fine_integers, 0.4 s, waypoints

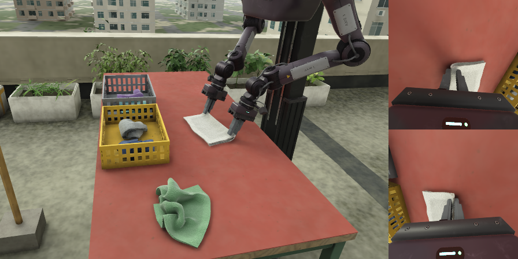R 255 -112 830, 38 4 -92, -92 0 -38, 5. L 255 111 830, 38 -3 -92, 93 1 38, 13. Base. Camera 887 976 1391, -41 -78 -47, -90 44 5
25540,-11192,83040,-20026,19780,-3603,522,25466,11096,83038,19940,19968,3607,1339,0,0,0

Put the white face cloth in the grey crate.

23335,-11054,86135,-21911,19685,-2266,3124,23207,11501,86150,20880,20781,2236,2828,-4,-10,-1
